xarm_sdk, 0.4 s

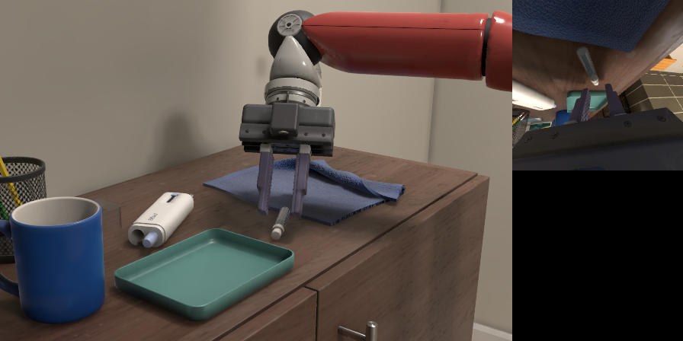R 394 210 39, -27 53 -80, -89 -46 0, 28. Camera -38 821 306, 58 -76 -29, -79 -61 1
arm.set_servo_cartesian([394.2, 210.1, 39.2, 179.9, 36.8, -63.0])
arm.set_gripper_position(219)

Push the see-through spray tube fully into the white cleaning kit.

arm.set_servo_cartesian([394.7, 211.5, 17.9, 179.7, 36.6, -62.9])
